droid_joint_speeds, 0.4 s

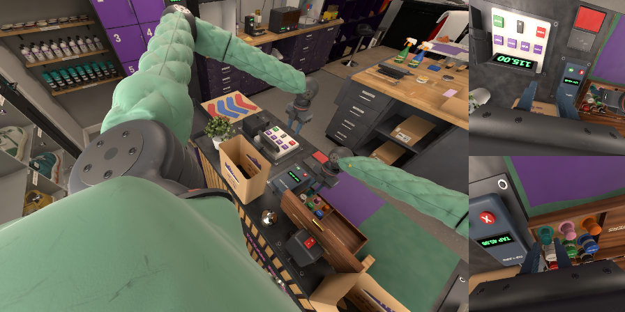R joints 76 7 -108 84 -83 72 76, 640 185 956, -34 1 -94, -3 -100 0, 28. L joints 104 64 -124 109 89 -68 42, 706 426 1130, 0 0 -100, -3 -100 0, 40. Torso joints 939. Base. Head 55 50. Camera 111 71 1693, 36 52 -77, 82 -57 -1

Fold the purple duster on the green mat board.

[0.15, 0.11, 0.06, 0.09, 0.02, 0.08, -0.05, 0.72, -0.08, -0.16, 0.05, -0.11, 0.02, 0.04, -0.39, 0.64, 0.000, 0.000, 0.000, 0.000, 0.00, 0.00]
